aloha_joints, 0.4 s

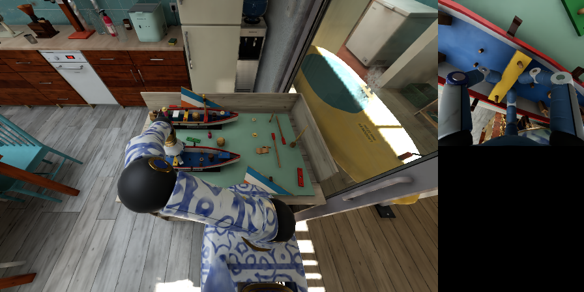R joints -89 51 -56 101 50 54 102, 377 360 927, 4 0 -100, -1 -100 0, 28, tips 0 -26 133, 19 11 132, -16 10 132. Torso joints 583. Base. Head 0 57. Camera 10 151 1594, 55 0 -84, 0 -100 0
[-1.547, 0.894, -0.977, 1.770, 0.878, 0.949, 1.786, 0.20, 0.000, -0.026, 0.133, 0.019, 0.011, 0.132, -0.016, 0.010, 0.132, 0.583, 0.000, 0.000, 0.000, -0.003, 0.993]

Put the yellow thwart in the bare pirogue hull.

[-1.544, 0.900, -0.971, 1.771, 0.884, 0.941, 1.784, 0.23, 0.000, -0.029, 0.132, 0.021, 0.012, 0.132, -0.017, 0.011, 0.132, 0.583, 0.000, 0.000, 0.000, -0.003, 0.993]
